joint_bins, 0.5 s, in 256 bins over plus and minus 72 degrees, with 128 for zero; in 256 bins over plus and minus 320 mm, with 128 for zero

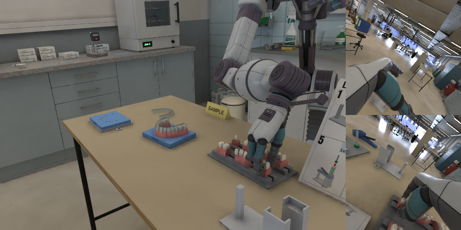R joints 54 1 -52 80 -3 -87 64, 750 130 44, 0 0 -100, 97 -26 0, 13, tips 21 35 153, 23 83 155, 8 54 93. L joints 40 33 0 124 45 -66 77, 715 221 464, 43 -81 -39, -89 -45 -5, 119, tips 21 13 152, 30 -130 154, 6 -130 154. Torso joints 526. Camera 1411 376 449, -71 -61 -34, -64 77 -6

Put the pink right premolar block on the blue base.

128 128 128 128 128 128 128 0 128 130 127 129 125 127 128 128 126 128 128 128 128 128 128 128 255 128 128 128 128 128 128 128 128 128 128
